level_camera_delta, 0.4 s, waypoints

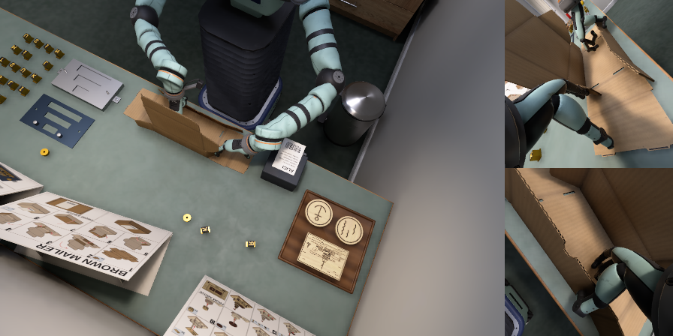R -164 1007 578, 12 90 43, -24 44 -87, 31, tips 12 9 91, 13 69 91, 5 36 62. L 15 983 412, 0 100 -3, 99 0 -12, 81, tips 13 10 103, 17 -87 105, 4 -90 106. Base. Camera 1022, 8 93 35, 100 -8 0

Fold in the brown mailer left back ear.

R500512501504500499508t500501500i499516503m500500500 L464516537482500503500t500500500i501496498m500500500 B500500500
